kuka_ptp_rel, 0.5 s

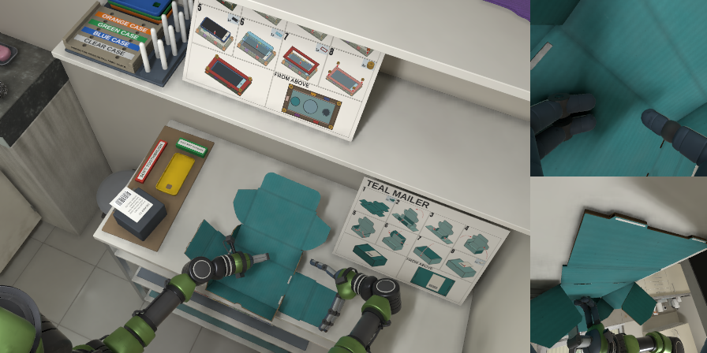R joints 17 25 48 58 -79 139, 539 -193 28, -40 63 -66, -88 -47 7, 126, tips 0 -102 127, 12 102 129, -12 102 129. L joints -15 -2 83 68 -32 88, 564 19 22, 49 -25 -84, 43 -76 48, 44, tips 0 31 130, 12 -30 131, -12 -29 131. Torso joints 721. Base. Camera 100 -142 1407, 48 15 -87, 39 -92 5

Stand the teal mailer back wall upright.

R: PTP_REL {A1 -3.77, A2 -7.12, A3 6.84, A4 6.12, A5 8.70, A6 4.18}
L: PTP_REL {A1 -0.02, A2 -0.03, A3 0.05, A4 -0.04, A5 0.02, A6 0.04}
L: GRIP(47.1)
L: SET_middle({middle_x 0.0, middle_y 0.0, middle_z 1.2})
